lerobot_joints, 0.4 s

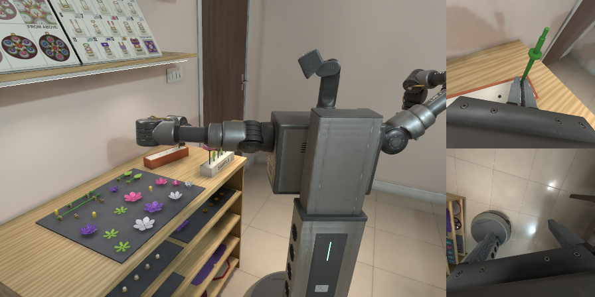R joints -5 128 3 117 -68 31 127, 361 -520 184, 0 0 -100, 0 -100 0, 110. L joints 39 93 -48 116 -34 -34 -65, 526 598 85, 78 24 -58, 29 -96 0, 5. Torso joints 601. Base. Camera -932 370 654, 92 -1 -38, -1 -100 1
{"right_j1.pos": -5.0, "right_j2.pos": 127.7, "right_j3.pos": 3.4, "right_j4.pos": 117.5, "right_j5.pos": -68.2, "right_j6.pos": 31.4, "right_j7.pos": 126.6, "right_grip.pos": 100, "left_j1.pos": 39.5, "left_j2.pos": 92.5, "left_j3.pos": -48.3, "left_j4.pos": 115.8, "left_j5.pos": -33.5, "left_j6.pos": -33.8, "left_j7.pos": -65.0, "left_grip.pos": 4, "t1.pos": 601.2, "forward.pos": 0.0, "left.pos": 0.0, "turn_left.pos": 0.0}

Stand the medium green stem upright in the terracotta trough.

{"right_j1.pos": -5.1, "right_j2.pos": 127.7, "right_j3.pos": 3.5, "right_j4.pos": 117.5, "right_j5.pos": -68.2, "right_j6.pos": 31.5, "right_j7.pos": 126.6, "right_grip.pos": 100, "left_j1.pos": 39.0, "left_j2.pos": 92.4, "left_j3.pos": -48.6, "left_j4.pos": 115.6, "left_j5.pos": -32.6, "left_j6.pos": -33.8, "left_j7.pos": -65.5, "left_grip.pos": 0, "t1.pos": 601.1, "forward.pos": 0.0, "left.pos": 0.0, "turn_left.pos": 0.0}
